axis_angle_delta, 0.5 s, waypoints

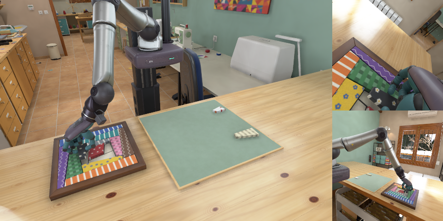R 504 -438 41, 0 -1 -100, 0 -100 1, 13, tips 18 27 107, 18 66 108, 6 45 63, -10 42 56, -22 41 51. Base. Camera 1135 -361 536, -79 33 -51, 40 92 -3

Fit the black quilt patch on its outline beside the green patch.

position: 0.1 0.2 -0.2; rotation: 0.04 0.98 0.18 1.2; gripper: 0.0; thumb: 0.0 0.4 -0.2; index: 0.1 -0.6 -0.3; middle: 0.0 0.0 0.0; ring: 0.0 0.0 0.0; little: 0.1 -0.1 0.0
base: 0.0 0.0 0.0
